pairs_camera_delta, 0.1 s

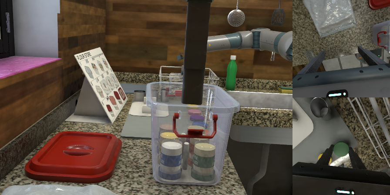R 224 3 1583, -4 97 23, 74 -13 66, 58. L 66 -19 453, -4 97 23, 14 -22 96, 128. Base. Camera 392, 4 -97 -23

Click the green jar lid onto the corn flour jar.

R: position x=-4 y=-24 z=-47 rotation rx=+0.0 ry=+0.0 rz=-0.2 grip=-10 | L: position x=+0 y=+0 z=+0 rotation rx=+0.1 ry=+0.0 rz=+0.0 | base forward=+0 left=+0 turn_left=+0.0
